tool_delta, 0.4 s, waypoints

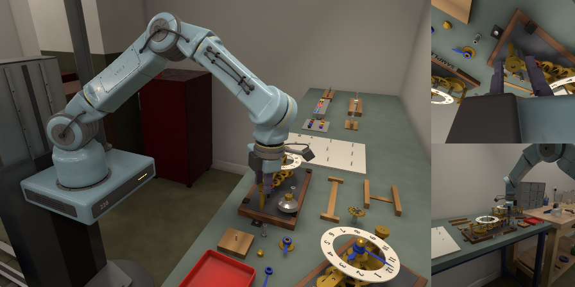R 119 366 561, 0 100 -1, -30 1 95, 34. Base. Camera 461, 0 41 91, 100 0 0

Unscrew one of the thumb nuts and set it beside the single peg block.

R506505500500500559501 B500500500
